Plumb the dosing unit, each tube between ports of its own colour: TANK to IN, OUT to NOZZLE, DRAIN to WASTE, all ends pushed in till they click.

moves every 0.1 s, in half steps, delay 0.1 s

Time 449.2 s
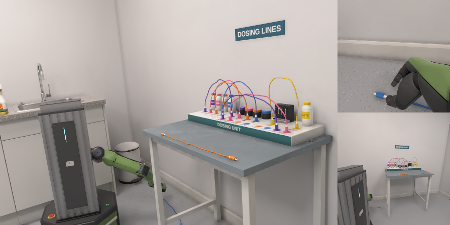C512 R452789826473583549590504543013t515528624i516567626m506543574r490540566e432701737

R504530509506498499500
R508556516510494498500
R502552514508494498500
hold
hold
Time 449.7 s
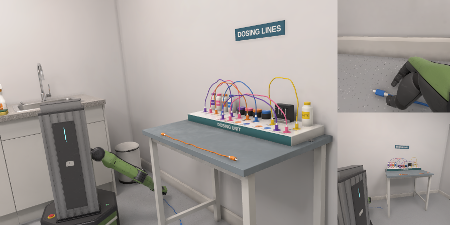C512 R453796829472581552589501546013t515528624i516567626m506543574r490540566e424713738

hold
R489518519502502499500
R480532538505502497500
R479534536504502498500
R490522520
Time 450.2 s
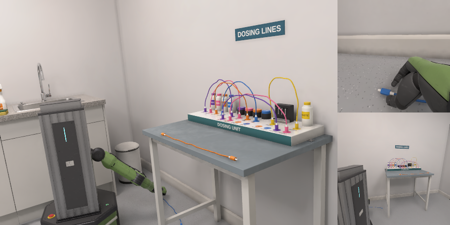C512 R450801834474580554589499545013t515528624i516567626m506543574r490540566e418720743

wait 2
Rt500500501
hold
Rt499502500i500493499
Rt499505500
R501504502i500493500
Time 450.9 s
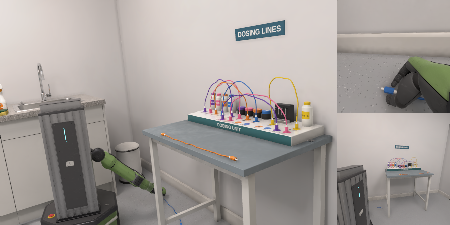C512 R449802835474580554589499545009t516529624i516562626m506543574r490540566e417721744

Ri500495500
Rt499506500i500496500
Rt499507499
Rt499507499i500498499
Rt499507498i501494498
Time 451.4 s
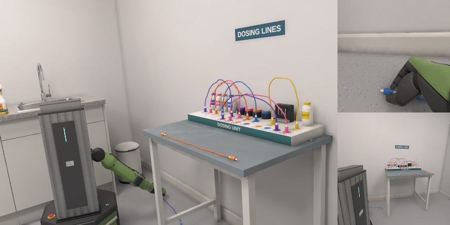C512 R449802835474580554589499545005t516531625i516558626m506543574r490540566e417721743

Rt500513496i502488496m500500497r500500497
Rt501519493i503483493
Rt501520493i503483494m500500497
Rm500500497r500500497
Rm500500497
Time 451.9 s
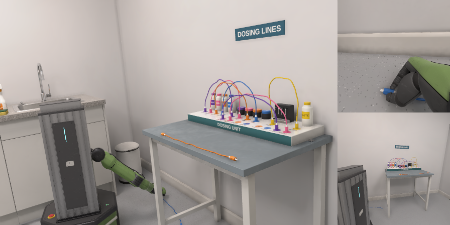C512 R449802835474580554589499545002t517532625i516555625m506544571r490540563e417721744

Rt500519494i503484493m500500497r500500497
Rm500500497r500501497
hold
R501500502m500500497r500501497
R501494502e499492503
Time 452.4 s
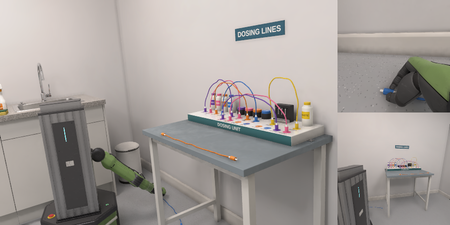C512 R449802835474580554589499545002t517532625i517555625m507544566r490541559e417721744

R501484502m500500497r500501498e497484504
R501474502t501513496i501488496m500501498r500501498e497476504
R500470500t502509498i500493498m500501498e498470501
R500464500500500500500e500464500
R500456500i501492497e502458499
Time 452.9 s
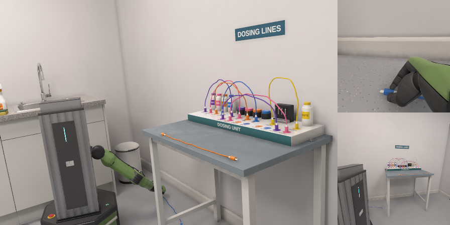C512 R449796835474580554589499545003t515532625i516557626m507545563r490543556e417715744

R501450502r500500501e504452498
R500446500e508448494
R500448500e506450495
R499456498e502456499
R501458497e500456500
